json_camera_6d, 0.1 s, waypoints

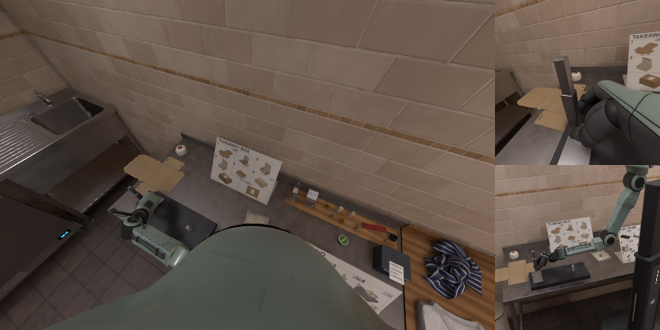R -555 194 893, -60 20 78, 44 -73 53, 16, tips 19 39 148, 30 74 150, 7 73 149, -13 51 67. Base. Head 6 53. Camera 963, 0 -60 -80
{"arm": {"position": [-0.555, 0.194, 0.893], "rotation": [-0.670, -0.656, -0.347, 0.440, -0.727, 0.527], "gripper": 0.016, "thumb": [0.019, 0.039, 0.148], "index": [0.030, 0.074, 0.150], "middle": [0.007, 0.073, 0.149], "ring": [-0.013, 0.051, 0.067]}, "base": [0.000, 0.000, 0.000], "head": [0.100, 0.925]}

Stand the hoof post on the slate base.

{"arm": {"position": [-0.556, 0.194, 0.893], "rotation": [-0.669, -0.658, -0.346, 0.440, -0.725, 0.530], "gripper": 0.001, "thumb": [0.024, 0.071, 0.135], "index": [0.029, 0.058, 0.143], "middle": [0.007, 0.057, 0.141], "ring": [-0.013, 0.051, 0.068]}, "base": [0.000, 0.000, 0.000], "head": [0.100, 0.925]}
